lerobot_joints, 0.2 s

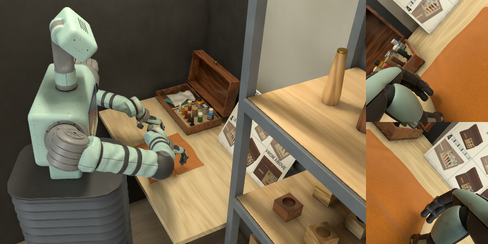R joints 70 0 -94 79 48 -78 112, 372 166 47, -1 0 -100, 91 40 0, 30, tips 12 18 105, 18 61 105, 3 61 105. L joints -23 45 -10 129 26 -77 79, 286 365 47, -1 0 -100, -92 -40 0, 30, tips 13 -18 104, 18 -60 105, 4 -61 105. Torso joints 300. Base. Camera 313 -1149 1218, 5 81 -59, 100 -6 0
{"right_j1.pos": 70.2, "right_j2.pos": 0.4, "right_j3.pos": -94.1, "right_j4.pos": 79.3, "right_j5.pos": 47.8, "right_j6.pos": -78.3, "right_j7.pos": 111.7, "right_grip.pos": 37, "right_thumb_x.pos": 12.5, "right_thumb_y.pos": 18.1, "right_thumb_z.pos": 104.5, "right_index_x.pos": 17.6, "right_index_y.pos": 60.8, "right_index_z.pos": 105.1, "right_middle_x.pos": 3.1, "right_middle_y.pos": 60.7, "right_middle_z.pos": 105.1, "left_j1.pos": -23.2, "left_j2.pos": 45.0, "left_j3.pos": -10.1, "left_j4.pos": 129.0, "left_j5.pos": 26.1, "left_j6.pos": -77.4, "left_j7.pos": 79.0, "left_grip.pos": 37, "left_thumb_x.pos": 12.6, "left_thumb_y.pos": -18.3, "left_thumb_z.pos": 104.2, "left_index_x.pos": 17.7, "left_index_y.pos": -60.2, "left_index_z.pos": 105.3, "left_middle_x.pos": 3.5, "left_middle_y.pos": -60.9, "left_middle_z.pos": 105.2, "t1.pos": 300.4, "forward.pos": 0.0, "left.pos": 0.0, "turn_left.pos": 0.0}

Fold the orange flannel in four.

{"right_j1.pos": 69.8, "right_j2.pos": 0.1, "right_j3.pos": -94.4, "right_j4.pos": 78.6, "right_j5.pos": 47.1, "right_j6.pos": -77.6, "right_j7.pos": 111.5, "right_grip.pos": 37, "right_thumb_x.pos": 12.5, "right_thumb_y.pos": 18.2, "right_thumb_z.pos": 104.5, "right_index_x.pos": 17.5, "right_index_y.pos": 61.5, "right_index_z.pos": 105.5, "right_middle_x.pos": 3.1, "right_middle_y.pos": 60.6, "right_middle_z.pos": 105.2, "left_j1.pos": -23.3, "left_j2.pos": 44.6, "left_j3.pos": -10.6, "left_j4.pos": 128.3, "left_j5.pos": 25.2, "left_j6.pos": -76.6, "left_j7.pos": 78.8, "left_grip.pos": 37, "left_thumb_x.pos": 12.2, "left_thumb_y.pos": -17.5, "left_thumb_z.pos": 104.4, "left_index_x.pos": 17.7, "left_index_y.pos": -60.3, "left_index_z.pos": 105.3, "left_middle_x.pos": 3.5, "left_middle_y.pos": -61.1, "left_middle_z.pos": 105.2, "t1.pos": 300.4, "forward.pos": 0.0, "left.pos": 0.0, "turn_left.pos": 0.0}
